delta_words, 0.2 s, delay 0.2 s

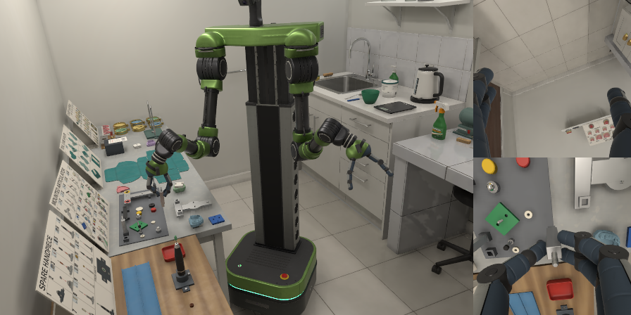R -378 756 1421, -1 100 -1, 96 1 27, 10, tips 0 -13 145, 12 15 146, -12 14 146. L 436 675 1261, 24 79 -56, 95 -31 -2, 126, tips 0 75 145, 12 -74 147, -12 -74 147. Base. Camera 1705, -3 40 92, 100 8 0

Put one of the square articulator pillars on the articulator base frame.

R right 55 down 47 away 48 tipaway 0 close 10t500510495i500492497m500491497 L right 0i500500500m500500500 B500500500
